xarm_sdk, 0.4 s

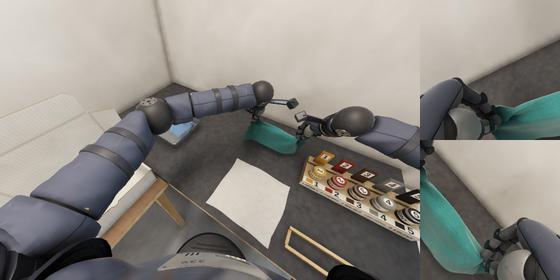R 514 -322 1012, 1 0 -100, 98 -22 1, 0, tips 16 52 121, 24 62 125, 6 63 123, -10 43 55, -22 42 51. L 616 -154 1011, 2 -1 -100, -97 24 -2, 0, tips 14 -49 124, 23 -53 124, 7 -61 126, -10 -43 56, -22 -42 51. Base. Head 5 50. Camera 127 6 1436, 64 6 -77, 9 -100 0
right.set_servo_cartesian([514.2, -321.9, 1011.6, 179.4, -0.1, 77.3])
right.set_gripper_position(0)
right.move_thumb(15.6, 52.2, 120.9)
right.move_index(23.9, 62.1, 124.8)
right.move_middle(6.0, 63.0, 122.9)
right.move_ring(-9.8, 43.4, 55.4)
right.move_little(-22.1, 42.1, 50.8)
left.set_servo_cartesian([616.3, -153.5, 1011.2, -178.9, 0.0, -103.9])
left.set_gripper_position(0)
left.move_thumb(13.5, -48.6, 123.9)
left.move_index(22.8, -52.6, 123.6)
left.move_middle(6.6, -61.1, 125.8)
left.move_ring(-10.0, -42.9, 56.0)
left.move_little(-21.7, -41.6, 51.1)
base.move(0.0, 0.0, 0.0)
head.move(4.9, 49.9)

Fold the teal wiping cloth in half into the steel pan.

right.set_servo_cartesian([527.0, -285.6, 1020.7, 178.1, -0.4, 80.7])
right.move_thumb(17.5, 63.5, 115.1)
right.move_index(22.7, 53.6, 122.3)
right.move_middle(5.8, 61.3, 122.3)
right.move_ring(-9.9, 43.0, 55.5)
right.move_little(-21.7, 42.1, 50.9)
left.set_servo_cartesian([633.6, -121.1, 1020.3, -178.2, 0.7, -98.3])
left.move_thumb(17.3, -68.5, 115.3)
left.move_index(21.4, -48.2, 121.7)
left.move_middle(5.9, -49.0, 120.6)
left.move_ring(-10.1, -43.2, 55.7)
left.move_little(-21.3, -41.6, 51.1)
base.move(0.1, 0.0, 0.0)
head.move(5.0, 49.9)
